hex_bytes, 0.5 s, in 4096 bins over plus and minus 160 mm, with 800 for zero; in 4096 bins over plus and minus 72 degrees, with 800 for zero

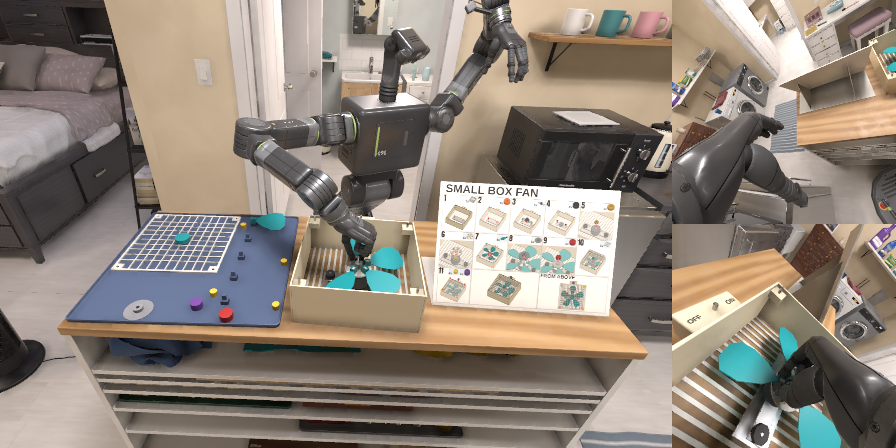R 72 566 722, -1 100 0, 100 1 3, 1, tips 15 34 124, 16 56 125, 7 45 63, -10 43 56, -22 42 51. L 500 198 1160, 0 100 0, -40 0 92, 96, tips 15 12 123, 21 -106 124, 4 -106 125, -13 -107 122, -28 -104 102. Base. Camera 640, 2 55 84, 100 -3 0

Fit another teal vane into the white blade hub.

80081B7FF7F7804864FFF800800800800800800800800800800800800800800800800800800800800800000800800800800800800800800800800800800800800800800800800
